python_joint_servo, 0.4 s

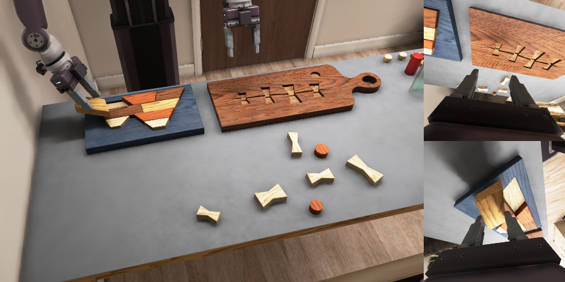R joints 20 8 96 59 62 29 -144, 363 -199 109, 18 39 -90, -91 41 0, 46. L joints 21 26 34 130 -15 -33 -6, 348 264 191, 40 0 -92, 0 100 0, 68. Torso joints 892. Base. Camera 1223 -38 828, -64 15 -75, 23 97 -1
right.servo_j([0.353, 0.145, 1.674, 1.030, 1.075, 0.508, -2.514])
right.gripper.move(0.046)
left.servo_j([0.365, 0.449, 0.593, 2.271, -0.269, -0.576, -0.109])
left.gripper.move(0.068)
torso.move(0.892)
base.move(0.000, 0.000, 0.000)

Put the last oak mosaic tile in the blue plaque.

right.servo_j([0.327, 0.122, 1.635, 1.112, 1.055, 0.514, -2.569])
right.gripper.move(0.037)
left.servo_j([0.366, 0.441, 0.623, 2.250, -0.270, -0.577, -0.109])
torso.move(0.895)
